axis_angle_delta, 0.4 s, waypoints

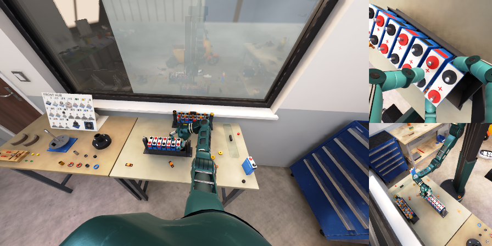R 465 367 976, -25 44 -86, 42 -76 -50, 57, tips 0 -19 146, 39 23 152, -41 23 152. Base. Head 34 46. Camera 98 46 1651, 57 39 -72, 56 -83 0

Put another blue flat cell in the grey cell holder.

position: 0.0 -0.1 -0.2; rotation: -0.47 -0.87 -0.16 0.2; gripper: 4.2; thumb: 0.0 0.1 -0.1; index: -3.6 -2.0 -1.5; middle: 3.6 -2.1 -1.5
base: 0.0 0.0 0.0
